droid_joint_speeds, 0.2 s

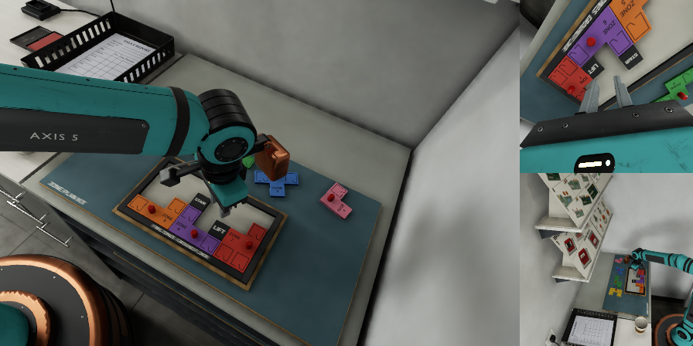R joints 25 1 112 0 68 -10, 582 -249 79, -1 0 -100, 26 97 0, 27. Camera 375 -462 614, 49 32 -81, 66 -74 11

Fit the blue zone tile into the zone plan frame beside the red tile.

[-0.13, 0.37, -0.45, -0.01, 0.06, -1.63, 0.75]
